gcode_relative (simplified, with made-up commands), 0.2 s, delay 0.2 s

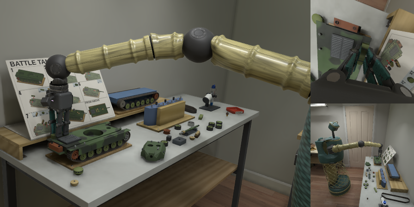R 974 64 94, 0 -1 -100, 100 -6 0, 17. Camera 119 772 512, 52 -81 -26, -83 -55 7

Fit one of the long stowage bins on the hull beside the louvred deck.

G91 G1 X0.9 Y-0.3 Z5.9 A-0.1 B-0.2 C0.0 S27.2
